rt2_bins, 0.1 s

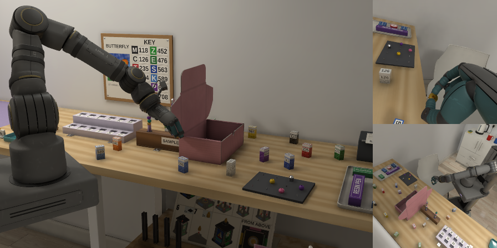R 446 -53 127, 44 -3 -90, -8 -100 0, 4, tips 15 27 90, 16 48 91, 5 38 53. Base. Camera -170 -1005 498, 54 80 -28, 83 -56 -1

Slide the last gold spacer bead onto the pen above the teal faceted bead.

0 127 147 129 127 132 128 255 128 128 128 128 128 128 128 128 128 128 128 128
